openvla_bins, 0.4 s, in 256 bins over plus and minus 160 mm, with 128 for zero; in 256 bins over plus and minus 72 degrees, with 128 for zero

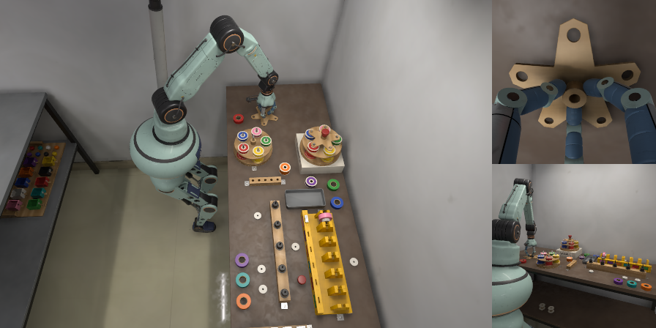R 99 -266 1683, -1 55 84, 31 -79 52, 22, tips 0 -18 147, 17 10 147, -17 10 147. Base. Camera 1290, 0 -54 -84

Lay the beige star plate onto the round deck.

128 123 120 128 128 128 8 128 137 122 116 122 120 141 121 120 128 128 128
